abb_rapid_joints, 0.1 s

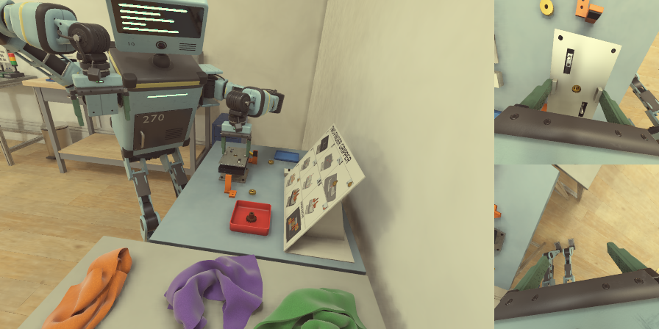R joints 11 135 35 115 133 -81 42, 407 -288 293, 0 0 -100, 0 -100 0, 110. L joints 110 39 -77 115 87 -100 29, 451 154 107, 0 0 -100, -72 -69 0, 88. Torso joints 387. Base. Camera 1218 -418 531, -69 57 -45, 61 79 7
T_ROB_R: MoveAbsJ [11.4,134.8,34.6,114.5,132.8,-81.4,41.8], vmax, fine, tool0;
T_ROB_R: g_MoveTo 110.0;
T_ROB_L: MoveAbsJ [109.9,39.2,-76.8,115.0,87.1,-99.5,28.8], vmax, fine, tool0;
T_ROB_L: g_MoveTo 87.5;
Set_torso [387.1];
Set_base [0.0,0.0,0.0];

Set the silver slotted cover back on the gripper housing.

T_ROB_L: MoveAbsJ [109.0,39.3,-77.2,115.1,86.1,-98.9,28.7], vmax, fine, tool0;
T_ROB_L: g_MoveTo 77.7;
Set_base [0.0,-0.2,0.0];
